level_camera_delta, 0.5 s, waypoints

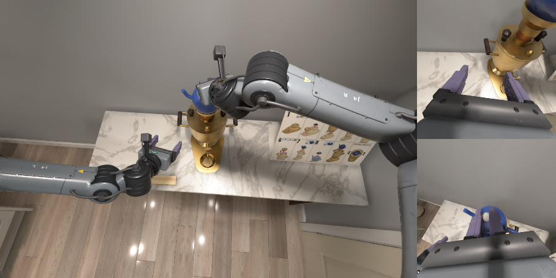R -5 487 365, -28 68 68, 92 0 39, 17. L -148 659 240, 20 64 74, 96 0 -27, 80. Base. Head 5 69. Camera 915, 0 93 36, 100 0 0

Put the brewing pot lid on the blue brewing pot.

R500512500500500500483 L500500500 B500500500 E500500
